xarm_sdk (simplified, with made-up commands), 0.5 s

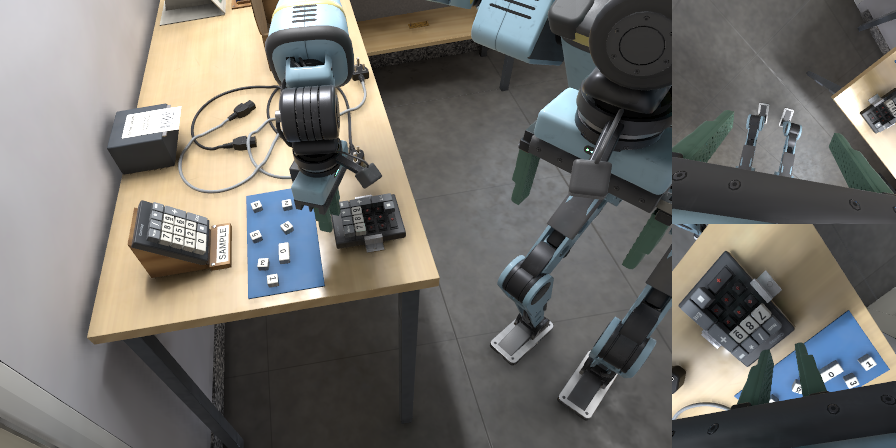R 491 -322 62, 0 0 -100, 89 46 0, 26. L 432 13 271, 0 0 -100, 0 -100 0, 110. Base. Camera 787 105 663, -37 -52 -77, -73 68 -10
right.set_servo_cartesian([491.4, -321.6, 62.4, -179.9, -0.3, 117.2])
right.set_gripper_position(204)
left.set_servo_cartesian([431.9, 12.6, 270.9, 180.0, 0.0, 0.0])
left.set_gripper_position(850)
base.move(0.0, 0.0, 0.0)

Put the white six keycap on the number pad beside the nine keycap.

right.set_servo_cartesian([531.8, -390.6, 48.6, -179.9, -0.2, 79.1])
left.set_servo_cartesian([432.0, 12.7, 270.6, 180.0, 0.0, 0.0])
base.move(-0.1, -0.1, 0.0)
